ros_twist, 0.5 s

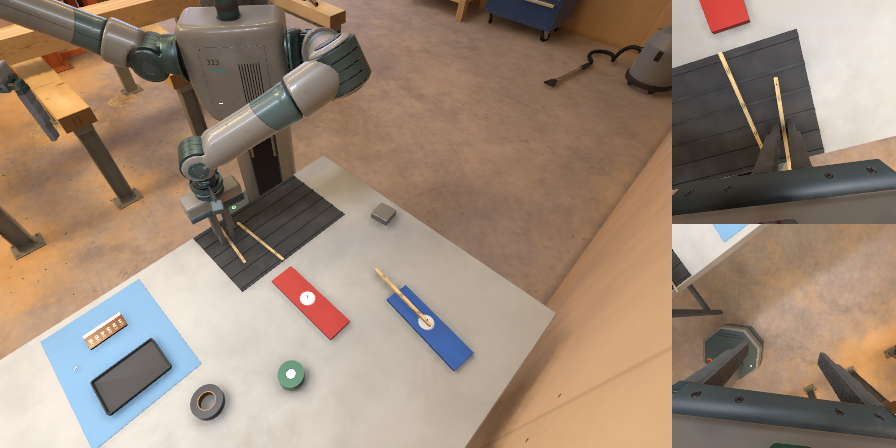R 420 -459 1088, 0 0 -100, 0 -100 0, 128. L 576 -25 864, 0 0 -100, 54 -84 0, 15. Base. Camera 1165 210 1608, -63 5 -77, 8 100 0

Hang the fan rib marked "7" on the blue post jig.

right_twist: {linear: {x: 0.000, y: 0.000, z: 0.000}, angular: {x: 0.00, y: 0.00, z: 0.00}}
right_gripper: {position: 0.128}
left_twist: {linear: {x: -0.001, y: 0.000, z: 0.000}, angular: {x: 0.00, y: 0.00, z: 0.00}}
left_gripper: {position: 0.009}
cmd_vel: {linear: {x: 0.000, y: 0.000}, angular: {z: 0.000}}
